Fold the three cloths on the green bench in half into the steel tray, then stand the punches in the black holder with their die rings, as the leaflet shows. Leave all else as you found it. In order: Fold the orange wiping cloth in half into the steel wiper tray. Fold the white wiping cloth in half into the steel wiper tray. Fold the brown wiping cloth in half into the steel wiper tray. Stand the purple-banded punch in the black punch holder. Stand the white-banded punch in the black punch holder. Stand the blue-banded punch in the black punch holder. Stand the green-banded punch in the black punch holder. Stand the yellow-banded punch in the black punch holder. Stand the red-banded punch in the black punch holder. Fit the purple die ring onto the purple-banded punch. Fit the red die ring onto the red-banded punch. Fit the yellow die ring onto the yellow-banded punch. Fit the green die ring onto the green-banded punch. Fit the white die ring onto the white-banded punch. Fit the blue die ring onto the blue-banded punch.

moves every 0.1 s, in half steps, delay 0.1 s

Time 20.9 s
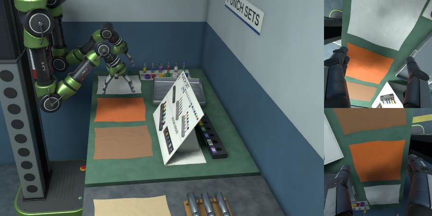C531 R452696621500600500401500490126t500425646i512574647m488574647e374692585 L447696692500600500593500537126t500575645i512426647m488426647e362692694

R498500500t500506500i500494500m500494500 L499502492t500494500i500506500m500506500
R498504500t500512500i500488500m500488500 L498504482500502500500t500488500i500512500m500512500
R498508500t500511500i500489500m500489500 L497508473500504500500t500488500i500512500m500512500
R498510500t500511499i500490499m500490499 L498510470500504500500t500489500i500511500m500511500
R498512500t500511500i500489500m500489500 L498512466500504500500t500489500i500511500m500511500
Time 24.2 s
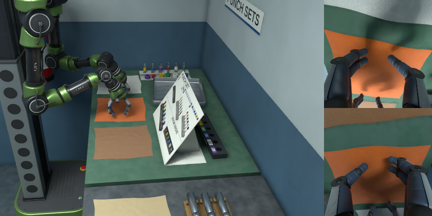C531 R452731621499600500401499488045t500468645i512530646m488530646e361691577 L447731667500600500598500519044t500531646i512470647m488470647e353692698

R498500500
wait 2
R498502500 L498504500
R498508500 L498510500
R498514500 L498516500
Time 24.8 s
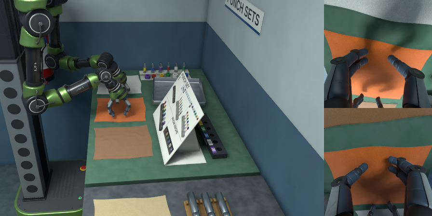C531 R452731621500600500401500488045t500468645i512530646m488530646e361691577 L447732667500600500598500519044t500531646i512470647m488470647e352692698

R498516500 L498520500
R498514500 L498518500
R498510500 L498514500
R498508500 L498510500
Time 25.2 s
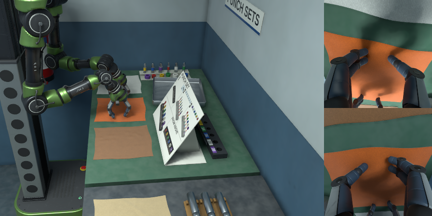C531 R452734621500600500401500488045t500468645i512530646m488530646e360691577 L447734667500600500598500519044t500531646i512470647m488470647e352692699

R498506500 L498508500
R498506500
R500506500
R500506500 L498506500t500501500
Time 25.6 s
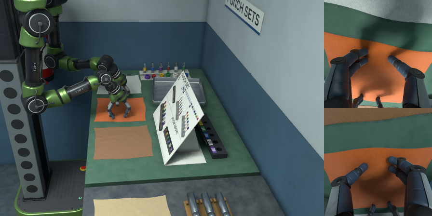C531 R451735621500600500401500488045t500468645i512530646m488530646e360691576 L447735667500600500598500519044t500531645i512470647m488470647e352691699

R500508500
L498504500m500499500
R500506500 Li500499500
R498504500
Rm500499501 L500506500
Ri500499501
hold
R500504500
hold
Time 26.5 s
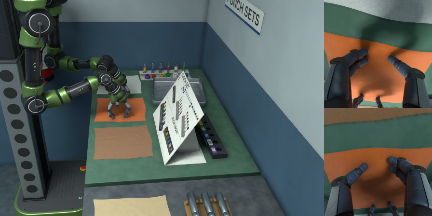C531 R451735621500600500401500488045t500468645i512530647m488530647e360691576 L447735667500600500598500519044t500531645i512470646m488470646e352692699

hold
Rt500502500i500497500m500497500 Lt500498500i500502500m500502500
Rt500507499i500493499m500494499 Lt500492498i500506499m500506499
Rt500512497i500490498m500490498 L498504500t500486497i500511498m500511498
R500504500t500512497i500489498m500490498 Lt500486497i500512498m500512498
Rt500512497i500486497m500489498 Lt500485496i500514497m500515497
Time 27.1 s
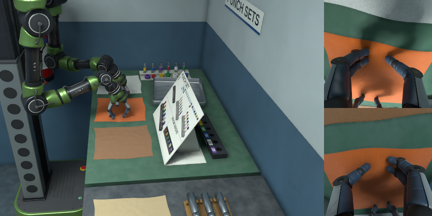C531 R451735621499600500401499488032t500477644i512528646m488524646e360691577 L447735667499600500598500519030t500522643i512475645m488474645e352692699

Rt500494502i500499500m500504501 L502504500t500492498i500509498m500510498
R500500500500500500500i500504502 L500500500t500512503i500493502m500494502
Ri500506502 Lt500515505i500490503m500489503
Rt500494502i500506502m500506502 Li500489503m500488503
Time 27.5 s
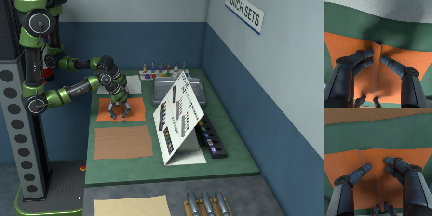C531 R452735621499600500401499488030t500476644i512523646m488523646e360691577 L447736667500600500598500519021t500519643i512481645m488481645e352692699

Lt500507502i500491502m500490502
Rt500495501i500505501m500504501 Lt500506501i500493502
Rt500495501i500505501 Lt500506501m500494501
Lt500506501i500495501m500495501
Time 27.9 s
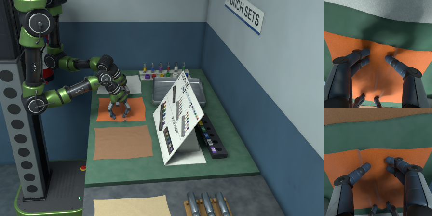C531 R451735621499600500401499488034t500475645i512525647m488526647e360691577 L447735667500600500598500519035t500526645i512474646m488473646e352691699

Li500495501
Lm500497501
Rt500494502i500505501
Lm500498501
Rt500496501i500502500m500500501
Rt500497500i500501500m500499500
Ri500499500m500498500 Lm500499501
R500504500 L498506500t500501501i500497501
R500504500m500499500
Rt500503499i500497499m500497499 Li500498501m500499501
Rt500507499i500495499m500494499
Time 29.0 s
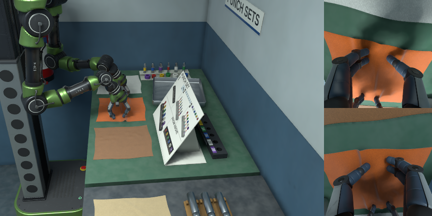C531 R451735621499600500401499488036t500474645i512526647m488527647e360691577 L447735667500600500598500519039t500528646i512472647m488473647e352692699

R500506500 Lm500500501
R500504500 L498506500t500501500i500499500
Rt500502500 Lt500499500
Rt500500501 Lt500499500m500500499
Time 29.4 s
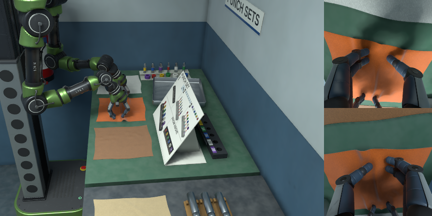C531 R451735621499600500401499488026t500480645i512524646m488523646e360691577 L447735667500600500598500519038t500528646i512472647m488473647e352692699

Rt500499500i500497500m500498500 Lm500500499
Rt500499500m500499500 Li500500501
R500506500 Li500501500
Rt500498501 Lt500499499m500501500
R500504500
Rt500497501 Lt500498499i500501500
Ri500499500m500500501 Li500501500
Rt500496501
Li500502500
Rt500496501i500498500m500501500
Rt500495501i500498501
L500506500
Lt500499501
Rt500496501i500497500
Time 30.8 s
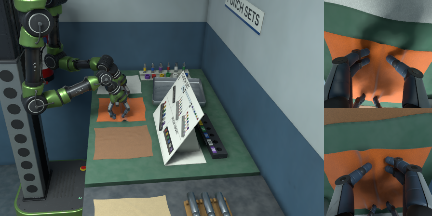C531 R451735621499600500401499488030t500476645i512524647m488523646e360691577 L447735667500600500598500519037t500527645i512473647m488474646e352692699

hold
L498506500i500503500
Rt500497501
hold
R502504500i500497500
Li500504500
hold
Rt500497502
hold
L500504500t500499499
Ri500497499
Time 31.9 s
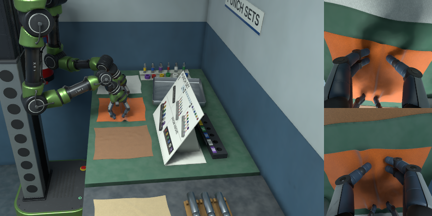C531 R451735621500600500401499488029t500476646i512523647m488523646e360691577 L447735667500600501598500519036t500527646i512473647m488474646e352692699

R500506500t500496501i500500499 L500506500
Ri500502500 Lt500499500
hold
Rt500495500 Lt500500501i500504499
hold
R500504500
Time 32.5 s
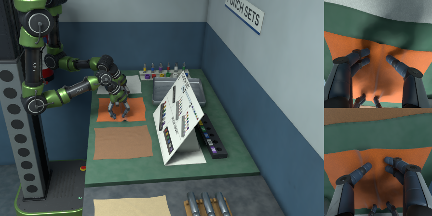C531 R451735621500600500401500488029t500477646i512522647m488523646e360691576 L447735667499600500598500519035t500527645i512474647m488474646e352692699

R500504500t500495501 Lt500501500i500501500
L498504500t500502500i500498500
hold
Li500497500
R500506500 L498506500t500502500
Rm500500501
Ri500502501
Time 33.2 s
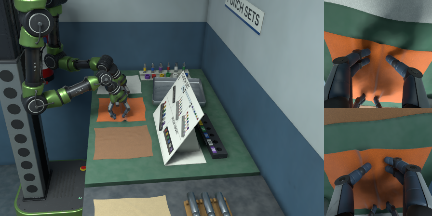C531 R451735621500600500401500488029t500476645i512522646m488523646e360691576 L447735667500600500598500519035t500527645i512475646m488474646e352692699

R500504500t500495502 Lt500502501i500499501
hold
Lm500499501
Li500498501
Lt500503501
hold
Ri500502500 L500506500i500497501
hold
Rm500501500
Ri500501500
L500504500m500498501
Rt500496501 Li500496501
Rm500501500
Ri500500499 L500506502
R500504500
Rt500499501i500498500m500498500 L498506500
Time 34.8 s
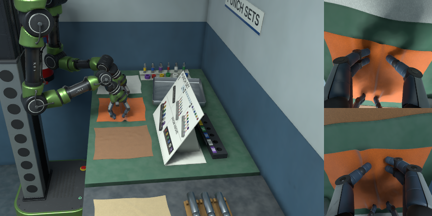C531 R451735621500600500401500488030t500476646i512524646m488523647e360691576 L447735667500600500598500519036t500527646i512474647m488474647e352692699

Rt500503499i500498500m500497499
R500506500t500509497i500494499m500493498 Lm500499500
Rt500513496i500491498m500491498
Rt500510497i500493498 L498504500
Rt500505499i500495499m500497499
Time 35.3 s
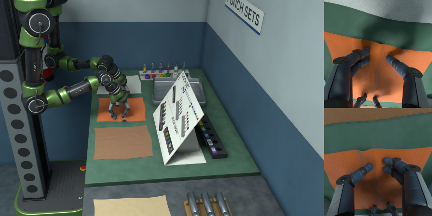C531 R452736621500600500401500488018t500483644i512520645m488517645e360691576 L447735667500600500598500519036t500527646i512474647m488474647e352692699

Rt500500501i500498500m500499500 Lt500503500
R500504500t500498502i500500501m500500501 L498506500
Rt500497502i500501501m500501501
hold
Rm500501501 Li500496500
Rt500496501i500501501
hold
Rt500496502 Lt500501501
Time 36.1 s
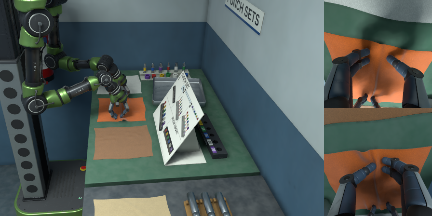C531 R451736621499600500401499488012t500487644i512517645m488515645e360691577 L447735667500600500598500519038t500528645i512473646m488474646e352692699

R500504500m500502501
Ri500502501 Li500499501
Lt500500501
Ri500501501
Rm500501501
Li500501500
L498506502
Rt500497501
Lt500500499i500502500
R500504500
hold
Li500503500
Lt500499500
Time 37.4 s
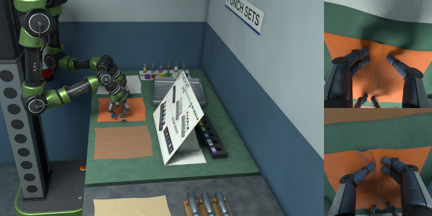C531 R451735621499600500401499488012t500486644i512517646m488515646e360691577 L447735667500600500598500519038t500528645i512472647m488474647e352692699

hold
Li500503500
hold
Lt500498500i500504500
hold
R500506500
hold
R500504500 Li500505499
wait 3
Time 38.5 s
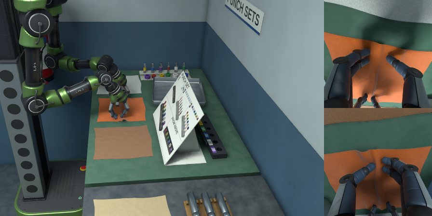C531 R451735621499600500401499488013t500486644i512517646m488515646e360691577 L447735667500600500598500519035t500527645i512476646m488474647e352692699

L498506500i500499500
Li500497500
hold
R500506500
hold
R500504500
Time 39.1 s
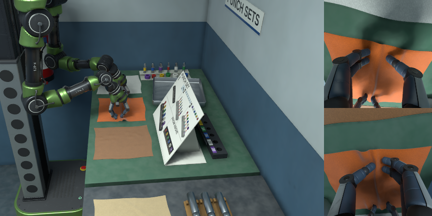C531 R451735621499600500401499488013t500486644i512517646m488515646e360691577 L447735667500600500598500519036t500527645i512474646m488473647e352692699

hold
Lm500501500
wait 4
L498504500
Rt500497501 Lt500500501
Rt500496501m500502500 L498506500
Rt500495501i500502500m500503500
Rt500495501i500502501
Rt500494501m500504501 L498506500
R498506500t500494502i500502501
Rt500494502i500503501 Lt500501500
R498504500t500494502m500503501
Rt500493502 Lm500502501
Rm500504501
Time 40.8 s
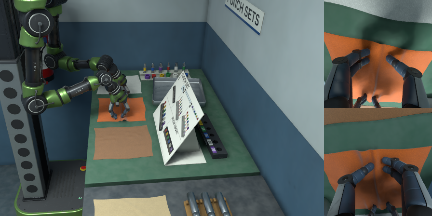C531 R451735621500600500401500488018t500482645i512517646m488518646e360691576 L447735667500600500598500519036t500527646i512474646m488474647e352691699

R500506500t500493502i500504501 Lm500502500
Rt500493502m500503501
Rt500493502 L500504500
hold
R500504500t500492502 L500506500
Rm500503501
Ri500503502m500503502
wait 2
Ri500502501m500502501 L498504500
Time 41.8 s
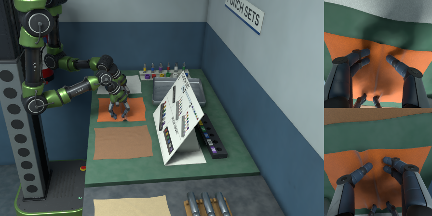C531 R451735621500600500401500488024t500478646i512519647m488519647e360691577 L447735667500600500598500519036t500527646i512474646m488474647e352692699

Rt500496501
Rt500497501i500502500 L498506500
hold
Rt500498501m500502500
R498504500t500498501i500501500
Rt500499501
Rm500501500
Ri500499500
R498506500t500500501m500499500
Rt500500501
Rt500501500 L500504500t500500499
R498506500
Rt500500499 L500506500
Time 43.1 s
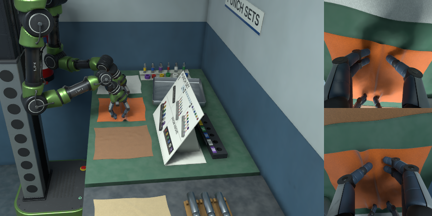C531 R452735621500600500401500488023t500479647i512519647m488519647e360691576 L447735667500600500598500519036t500527645i512474646m488474647e352691699

Rt500501499
Lt500500501
Ri500499500m500499500 Li500500501
L498504500
Rm500499499
Rt500502499i500499499
hold
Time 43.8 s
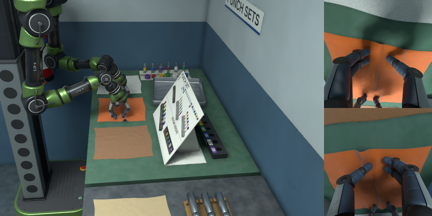C531 R452735621500600500401500488022t500479645i512519647m488518646e360691577 L447735667500600500598500519036t500527645i512474647m488474647e352692699

Rt500503499 Li500499500
Rt500502500i500499500
Rt500505499i500497499m500497499
R496506500t500508498i500494499m500495499
Rt500508497i500494498m500495498
Rt500505498i500496499m500497499
Rt500501500i500498500m500499500
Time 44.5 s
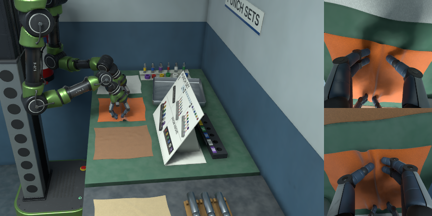C531 R452736621500600500401500488013t500484644i512515645m488514645e360691576 L447735667500600500598500519036t500527645i512474646m488474647e352692699

Rt500498501i500500501m500501501
Rt500497501i500501501m500502501
R500504500t500498501m500501501
Rt500502500i500498500m500499500
R500506500t500504499i500496499m500497499
Li500498500
R500504500t500502500i500497500m500498500
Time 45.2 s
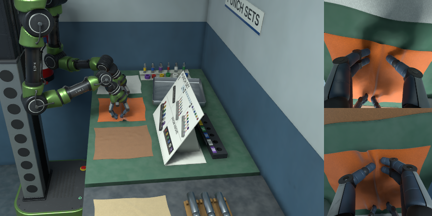C531 R451736621499600500401499488010t500486643i512514645m488513645e360691576 L447735667500600500598500519036t500527646i512474646m488474647e352691699

hold
Rt500499501i500498501m500500501
Rt500498501i500499501 L500506500i500499501
Rm500501501 Li500500501
Rt500497502
Ri500500501 Lm500501499
Rt500497501m500502501
Rm500501501
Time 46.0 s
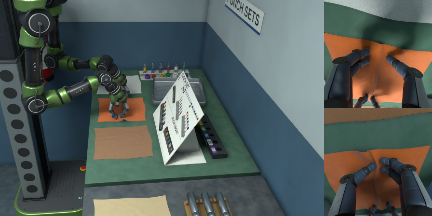C531 R451735621499600500401499488008t500487644i512514646m488512646e360691577 L447735667500600500598500519036t500527646i512473647m488475646e352692699

L498504500m500499500
Lm500499501
R500504500t500498501
L500506500t500499500
Li500501500
hold
hold
L498504500
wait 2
L498506500
hold
Li500502500
Lm500499500
hold
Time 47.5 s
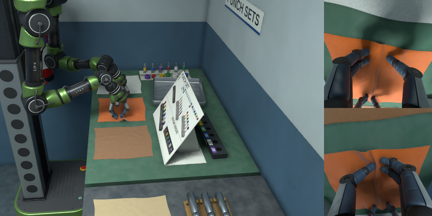C531 R451735621499600500401499488010t500486644i512514646m488512646e360691577 L447735667500600500598500519036t500527646i512473647m488474647e352692699

hold
hold
L500504500
hold
hold
L498506500i500503499
hold
hold
Li500501500
L498504500i500499500
Lt500500499
L498506500
Lm500500501
Li500498501
Lt500500501
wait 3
